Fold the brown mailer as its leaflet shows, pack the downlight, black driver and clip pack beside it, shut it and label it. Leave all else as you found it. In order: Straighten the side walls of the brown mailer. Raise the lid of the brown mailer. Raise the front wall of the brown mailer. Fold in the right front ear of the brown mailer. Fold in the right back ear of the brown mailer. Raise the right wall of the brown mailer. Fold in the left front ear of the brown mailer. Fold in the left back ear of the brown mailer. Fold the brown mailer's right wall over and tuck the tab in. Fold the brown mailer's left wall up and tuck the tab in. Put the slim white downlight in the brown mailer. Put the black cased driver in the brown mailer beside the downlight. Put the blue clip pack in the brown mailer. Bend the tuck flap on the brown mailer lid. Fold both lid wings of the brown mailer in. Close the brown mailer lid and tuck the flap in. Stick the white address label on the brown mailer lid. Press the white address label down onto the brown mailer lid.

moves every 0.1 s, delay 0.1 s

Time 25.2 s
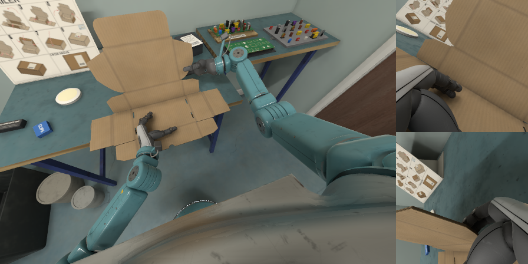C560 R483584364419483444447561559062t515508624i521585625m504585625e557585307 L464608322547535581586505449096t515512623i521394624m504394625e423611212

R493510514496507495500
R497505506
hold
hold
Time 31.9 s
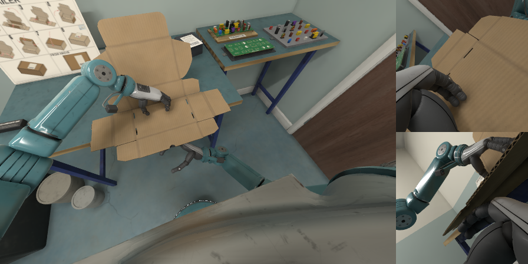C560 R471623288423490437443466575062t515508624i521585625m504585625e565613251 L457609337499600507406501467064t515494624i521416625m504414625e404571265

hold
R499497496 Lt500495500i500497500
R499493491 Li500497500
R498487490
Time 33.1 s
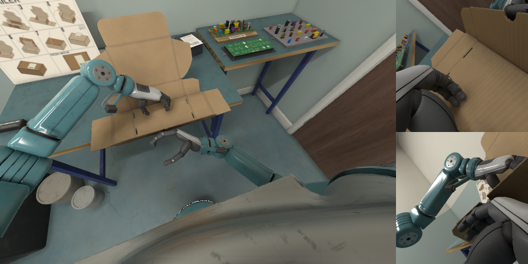C560 R468602290422493438443471576061t515508624i522586626m503582625e573612254 L457609337499600507406501467063t515492624i521414625m504414625e404571265

R490488528498504489500m502505501 Lt501495501
R488497527496506485500i499499499m501505500
R488502525495507482500m501505500
R490506523496506481500
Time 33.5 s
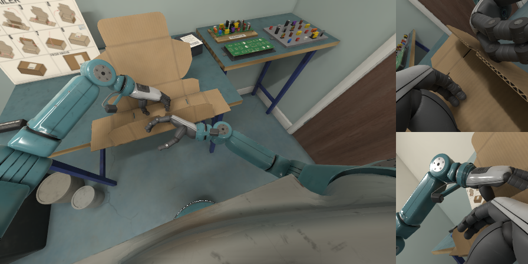C560 R464597300418503443443484581062t515508624i521585626m505584626e577608269 L457609337498600507406501467063t515492625i521414625m504414625e404571265

R494508521497503481500m500504500 Lt501495500
R497510521498500481500m499503499 Li500498501
R500511522499499481500
R502511521499499485500m498504499
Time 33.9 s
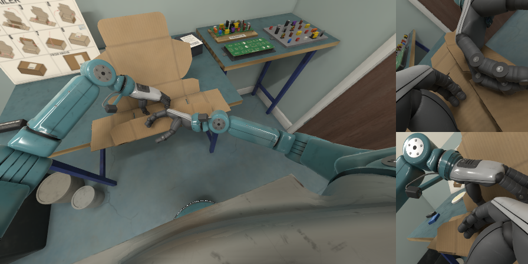C560 R461600307420523444443502582061t515508624i521585625m506583626e581597289 L457609337498600508406501467062t514492624i521414626m504414625e404571265

R502510516499500491500m498507499 Li501499500
Rm498509499 Lt505497501i502501500
Rm497510499 Li502502500
Rm496511499 Lt507498501i502503500
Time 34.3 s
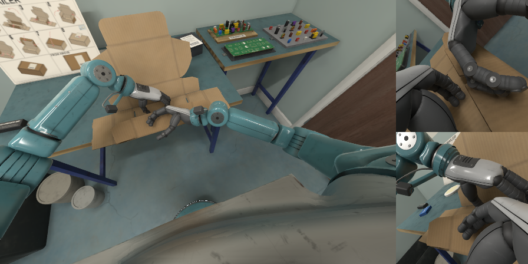C560 R461601309423531444443506582060t515508624i521585625m507581625e580595292 L457609337498600508406501467061t511490624i520412626m504414625e404571265

R502508509m495512499 Lt508499501i502503500
Rm495512499 Lt509499501i502503500
Rm495513499 Lt510499501i502503500
Rm494513499 Lt510499500i501503500
Lt511500500i501503500
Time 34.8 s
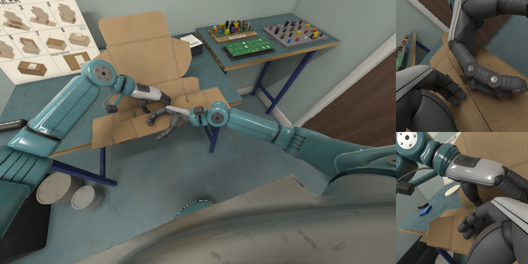C560 R461601309423531444442505582061t515508624i521585625m507583625e580595292 L457609337498600508406501467061t511490625i521413625m504414625e404571265

Rm493512498 Lt512500500i501504500
Rm493512498
Rm492512498 Li500504500
Lt510501500
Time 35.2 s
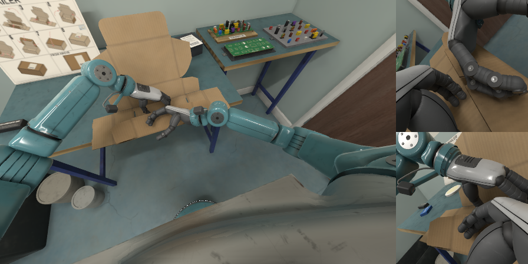C560 R461600309423531444442505582062t515508624i521585625m505584625e580595292 L457609337498600508406501467061t514490624i522414625m504414625e404571265

hold
Lt508502501
R502508507497502501500 Lt506502501
R501505500497503508500e506504491
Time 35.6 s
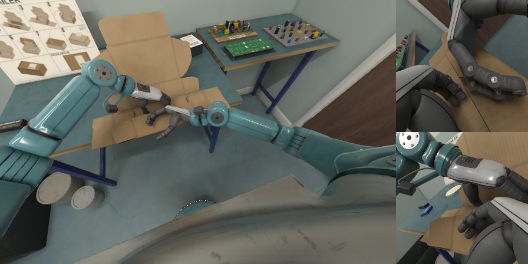C560 R461600309423531444442505581062t515508624i521585625m504586625e580595293 L457609337498600508406501467060t518490624i521415625m504414625e404571266

R502502492498503514500e509505488 Lt504503501
R505500488499501516500m496505499e509508483 Lt502503501
R505499487500500517500m497500500e500520466 Li500501501
R507500484502497519500m499497500e485534444 Lt500503500i500500501
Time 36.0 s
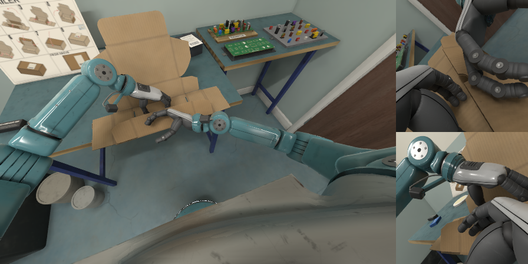C560 R462598305418517445444494582067t515508624i521585625m499595624e583597287 L457608337498600507406500467060t520491625i521417625m504414625e404571265

R511502481504494521500m500495501e477535435 Lt499503500
R520505481504494518500m502495501e484523444 Lt498503500i500499500
R528509484503496513500m502495501e499510458 Lt498503500i500498500
R536518489501498508500m503495501 Lt497504500
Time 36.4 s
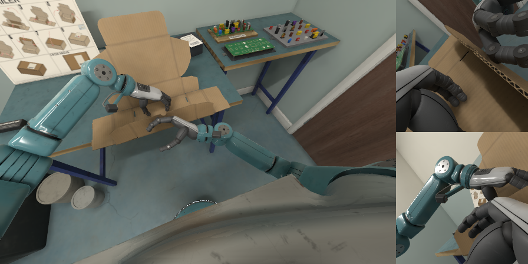C560 R467597297420498440443475578065t515508624i521585625m499591625e577609265 L457608337498600507406501467060t519491625i521417626m504414625e404571265

R541524494500499504500m504496500 Lt497504499
R530520498 Lt496504499i501497500
R513510500500499500500 Lt496504499
R502504501500499500500m501500500 Lt495504500i501496500
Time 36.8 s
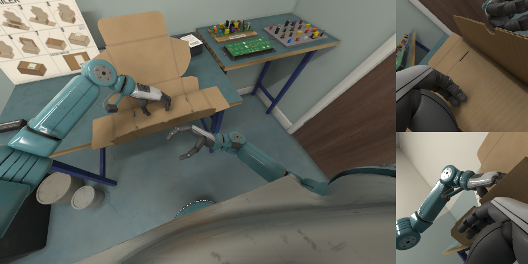C560 R481604294421493439444469577062t515508624i521585625m502586625e582609254 L457608337498600507406501467060t518491624i521417626m504414625e404571265

hold
R501501502 Lt494505500
R515500508499500494500 Li501496500
R534499516498500487500 Lt493505500i501495500
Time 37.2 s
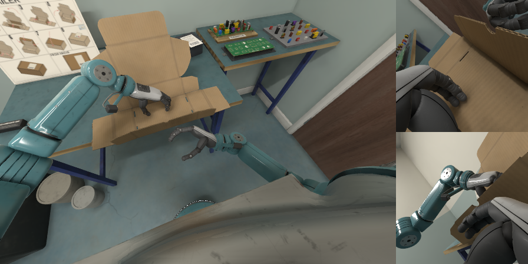C560 R483605293422493438443469576062t515508624i521585625m504586625e582609254 L457609337499600507406501466060t518491624i521416626m504414625e404571265

R545498521498500483500 Lt493505500
R547497522498500483500e550465520 Lt492505500
R547497522498500483500 Lt492505500
R546497523498500483500 Lt492505500i501495499
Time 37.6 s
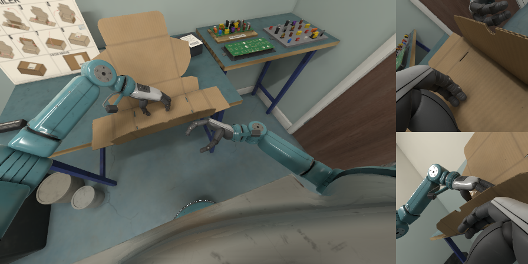C560 R500604301422509439438484577062t515508624i521585625m504586625e600598261 L457609336499600507406501466061t517491624i521415625m504414625e404571265

R540498528499500486500 Lt491505500
R531499535499500490500
R519498540500500493500 Lt492505500i501500500
R507495539501500494500 Li500503501
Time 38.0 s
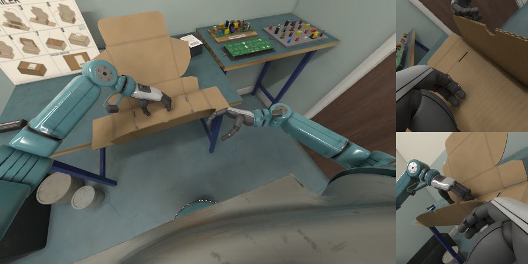C560 R517604312425523438436498577062t515508624i521585625m504586625e612585268 L457609336498600506406500466064t516492625i522411625m504414625e404571265

R494493536501500495500 Li499504501
R483492533501500495500 Lt491505499i499504501
R474491528500498495500 Li499505501
R469491521499496495500 Lt495502499
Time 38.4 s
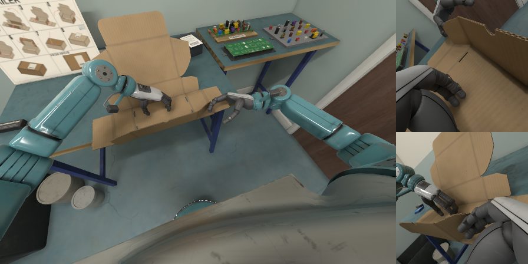C560 R516601327427530438436502577062t515508624i521585625m504585625e608584280 L458609336498600507406501467066t512494625i522411625m504415625e404571265

R465492512498494494500 Lt497500499i499506500
R464494503497493494500 Lt499499499i499507500
R467496493496493495500i501503500e481498520
R471498486496495496500i501503501 Lt500497500i498508500
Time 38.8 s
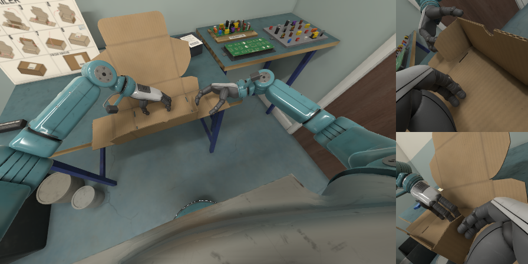C560 R503597332435533432430510571061t515508624i521584625m504585625e597584293 L458609336499600507406502467068t511496624i522411625m504415625e404571265

R477498481496497497500 Lt501497501
R482498479497497498500 Lt501496501i498509500
R489499482498498499500 Lt502496501i499508500
R493501485498498499500i500499500 Lt502495501
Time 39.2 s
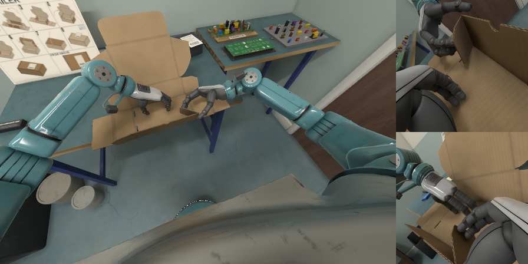C560 R493596324441532426427517566063t515508624i521587626m504586625e593584296 L457609336499600507406502467066t512495624i521413625m504415625e404571265

R497502491 Lt503494501i500507500
hold
Lt503494501i500507500
Rm500500501 Lt504493500
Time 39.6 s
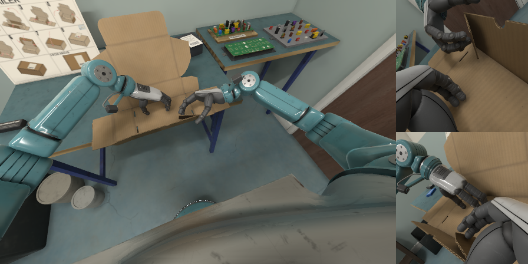C560 R492596320442532425426518564063t515508624i521586626m504586625e594584295 L457609337499600507406501467065t513495624i520414625m504415625e404571265

R500501506
R502500511501501500500 Li500507500
R507501518502502501500m500499500 Lt504492500
R513503524503503502500 Lt505492501
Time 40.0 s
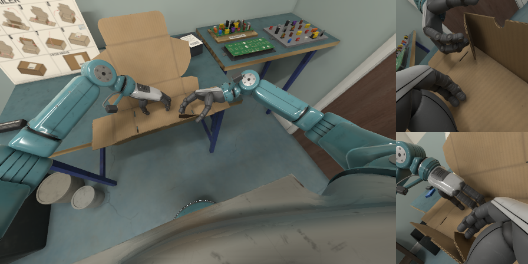C560 R492596322442532425426518565063t515508624i521586626m504586626e593584296 L457609337499600508406501467065t513494624i521415625m504415625e404571265

R521505525503504503500 Lt505491501
R527505521503505504500 Li501507501
R532506513504506504500 Lt505491501
R534507506504508504500 Lt505491500
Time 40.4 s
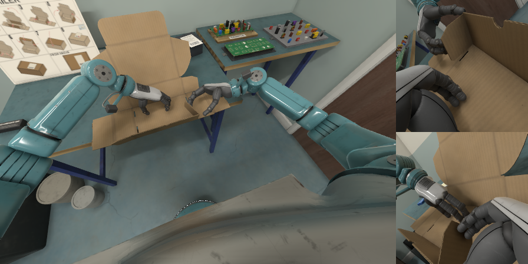C560 R500597331436533430429511570063t515508624i521586626m504585626e596584294 L457609337498600508406501467063t514494624i521416625m504415625e404571265

R534501512503510495500 Lt505490500i500505500
R532494524500512483500e528465503
R522492523499509484500
R510497511499505492500
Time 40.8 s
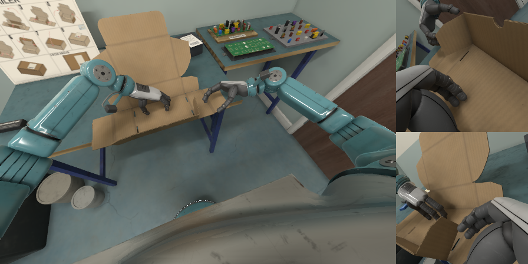C560 R514597337430541441441514579063t515508624i521586626m504585626e607577289 L457609337499600508406502467063t514493624i521415626m504415625e404571265

Lt505490500
R499501501 Li500505500
R499501502 Lt506489500
R496499516499503492500 Li500505499
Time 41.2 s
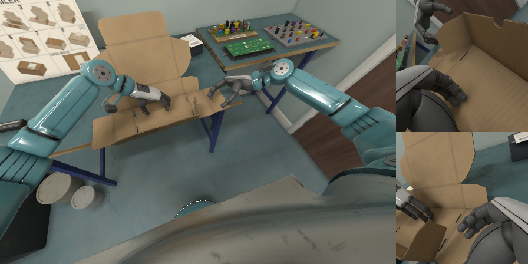C560 R517596340431546444446518582063t515508624i521586626m504585626e609573290 L457609337499600508406501467063t514493624i521415626m504415625e404571265

R493496533499508482500
R485495546499512478500 Li500505500
R477496550499513478500 Lt506489500i500503500
R471497550499512478500
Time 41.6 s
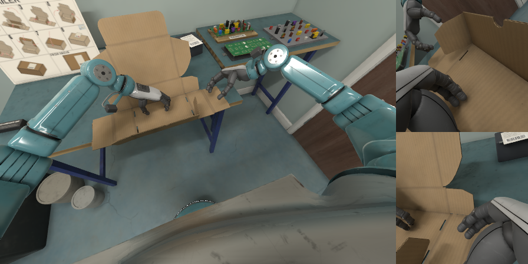C560 R514595351436558449458529586063t515508624i521586626m504585626e602570300 L457609337498600507406501467062t515492624i521416625m504415625e404571265

R469497549499511479500
R474505540500508485500 Lt506489500i500503500
R480515527 Li500502501
R480516509
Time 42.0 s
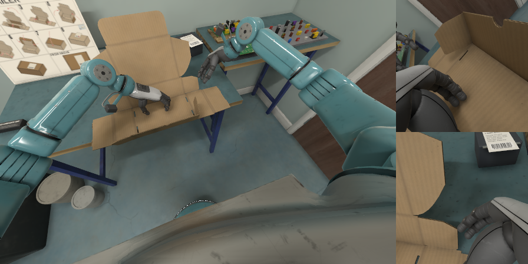C560 R503595371447573457481539590063t515508624i521586626m504585626e581564315 L457609337498600507406501467062t515492624i521416625m504415625e404571265

R476508495
R485502485501500504500
R502501481501500510500 Li500501500
R513498476497500516500 Lt504492500
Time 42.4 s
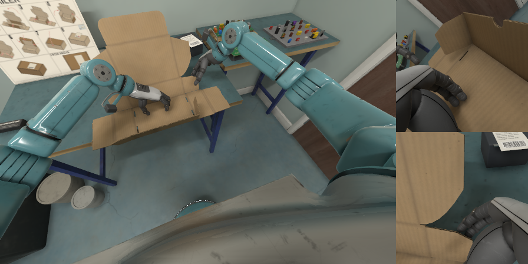C560 R495599370447574458481538591063t515508624i521586626m504585626e576567316 L457608337498600507406501467059t517490624i521416626m504415625e404571265

R514494472493500520500e538513477 Lt503493500i500501500
R505491471489499518500 Lt502494500
R493489472486497513500 Lt501495500i500499500
R479490476487499506500i500498499 Lt500496500
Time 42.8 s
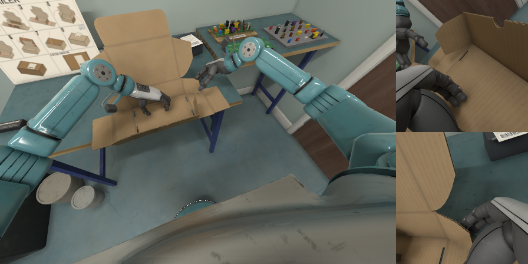C560 R499596359431555453472539588063t515508624i521587626m504585626e589572308 L457609337498600507406501467058t518489624i521416625m504415625e404571265

R470493480489503498500i500497499
R465497486495508495500 Lt499497500i500499500
R464503490502514496500 Lt499498500
R467509495510520499500 Li501498500
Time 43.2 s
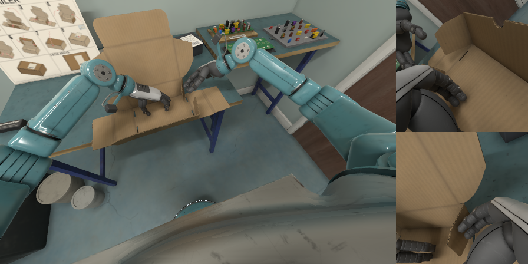C560 R488592350428547449475551582062t515508624i521585625m504585626e585573309 L457609337498600507406501467058t518488624i521416625m504415625e404571265

R470512498515524502500e492516494 Lt498499501
R474511501516524504500i500500501e487522491 Lt498499501
R478508504515521505500e480526489 Lt497500501i501497501
R485505505511515503500i500501501
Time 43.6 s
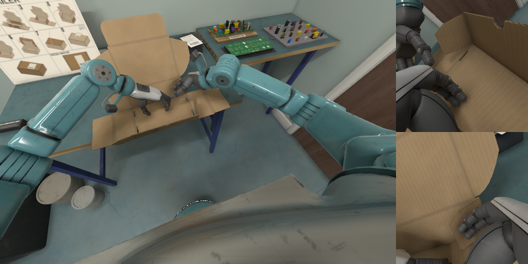C560 R475596349416552483503535594062t515508624i521584625m504585626e581579307 L457609337498600507406500467058t517489624i521416625m504415625e404571265

R493504504i500501500 Lt497501500
R497504503501503500500 Lt496503500i500498500m500498500
R497504503i500501500 Lt496505500m500497500
R501503502497497499500t503503501i500501500 Lt495505500m501496500
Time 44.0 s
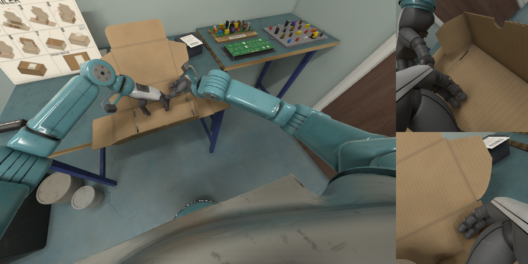C560 R471596351413550499514526596064t513506624i521584626m504585626e576585305 L456609337499600506406501466056t517487625i521415626m504417625e404571265

R507500500493491498500 Lt495506500i500498500m501495500
R516497501488484496500e517479509 Lt495506500
R524494503485478495500t501501500e515480508 Lt495506500i501496500
R528490504483475496500e506487506 Lt495506500m500501500
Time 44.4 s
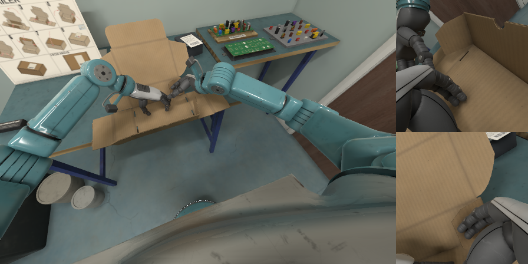C560 R475596349416551484503535594061t516509625i521585626m504585626e580580307 L457609336499600507406501466060t516489624i521416626m504413625e404571265

R532491506486477499500t499499500e505492503 Lt494506500i501495500
R536494509492480503500 Lt494506500
R536500515501487504500 Lt494507500i501495500
R531506519507494504500
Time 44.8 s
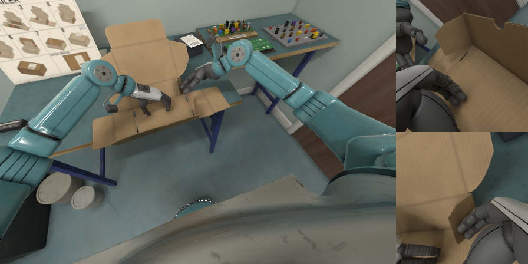C560 R489592350428546449475551582062t515508625i521585626m504585626e584576308 L457609336498600507406501466061t516490625i521415626m504414625e404571265

R519507514507498502500
Li501497499
R500502502 Lt494507499
hold
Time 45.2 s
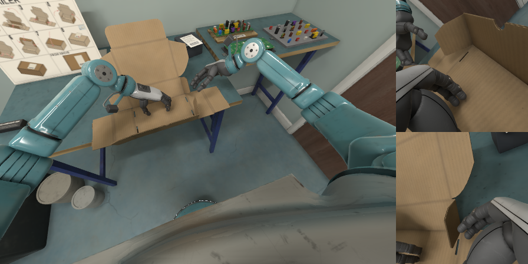C560 R498593355429547448468543584062t515508625i521585626m504585626e588576306 L457609336498600507406501466063t516491625i522413625m504414625e404571265

Li499502500
R499501502 Li499503501
R506502509502499500500 L496509500m499501500
R514504518505499499500 L498504499i499504501
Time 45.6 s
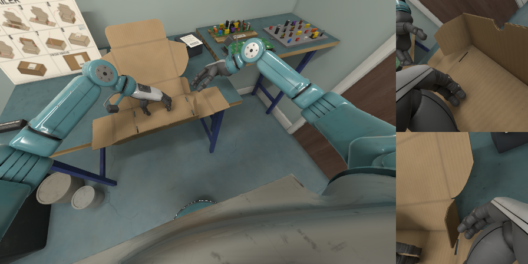C560 R498593355429548448468543584062t515508625i521585626m504585626e588576306 L458609336498600507406500467065t514493624i522412625m504414625e404571265

R524505529508499499500 L499502499
R531505535510498499500 Lt500501500i499506500
R528509531509499499500 Lt504496500
R520515522506499498500 Lt505495501i500505500m501500500
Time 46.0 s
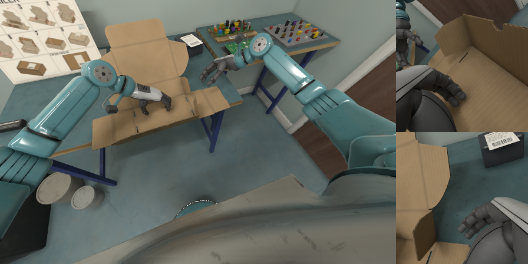C560 R509595367431554453466533588062t515508625i521585626m504585626e588574307 L458609336499600507406501467068t510498624i521414625m504415625e404571264

R511519511504499499500
R505519503 Lt503496500
R501518499 Lt503496500
R500514499 Lt503496500i500501500
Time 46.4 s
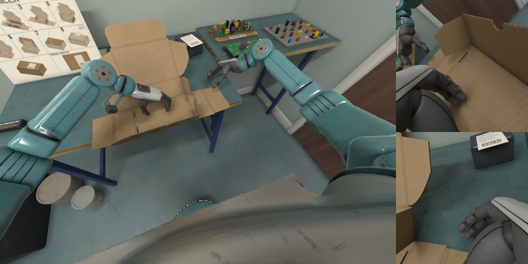C560 R513603371432557455466529589062t515508625i521585626m504585626e587575307 L458609336499600507406501467063t514494624i521416626m504415625e404571264

R501509497 Lt502497500
R502504494 Lt502497500i501500500
R504503491m500501500
R505502488m499501500 Li501499500
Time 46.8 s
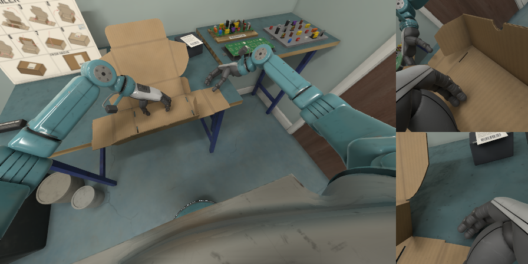C560 R514605370431557455466529589062t515508625i521585626m505585626e588577305 L457609336499600507406501467061t515492624i521416625m504415625e404571264

R505502486
R505502485
R505503485 Li500499500
R506503485 L500503500
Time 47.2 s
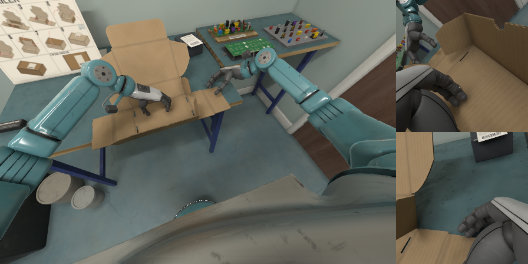C560 R516605364431558456466528590064t515508625i521585626m505587625e593577302 L457609336499600507406501467061t516492624i522416625m504415625e404571264

R503503491m498498500 L499507501
R499502500 L497512501i500499500
R495501508498500499500m498497500 L496514501
R494499513m499497500 Li499499500
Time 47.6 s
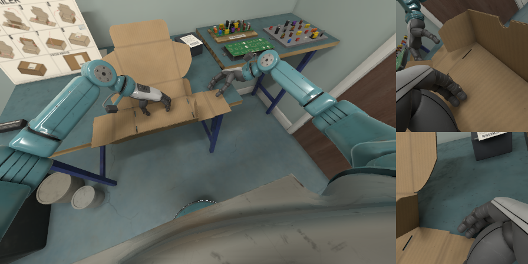C560 R517605363431557456466529590063t515508625i521585626m504586625e595578300 L457609336499600507406501467062t517491624i522415625m504415625e404571265

R495491512 Lt499499501
R497480507m501500500
R499482502m501501500 Lt498499501
Li499500500
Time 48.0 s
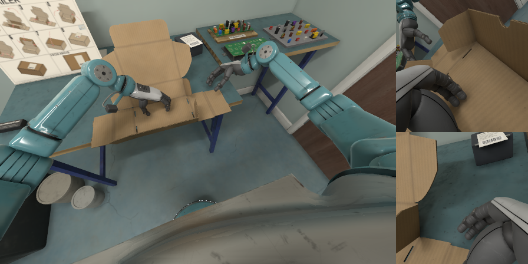C560 R515600366432557455466530589062t515508625i521585626m503584625e592576303 L457609336498600507406501467061t517491624i522414625m504415625e404571265

Lt497500501
Rm500501500
Lt496500500i499500500
hold
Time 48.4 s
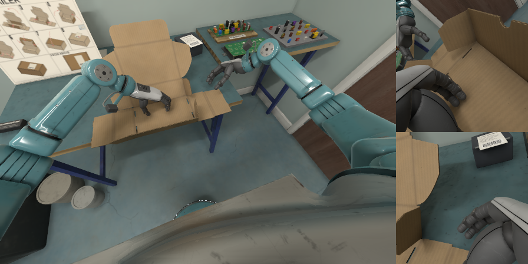C560 R515599366432557455466530589063t515508625i521585626m504585625e592575304 L457609336498600506406500467061t517491625i521414625m504415625e404571265

R499501502
Lt496501500
R499501502 Lt495501500
R499501502
hold
Lt495501500i500500501
R504500500e507496498 Lt494501500
R517498495
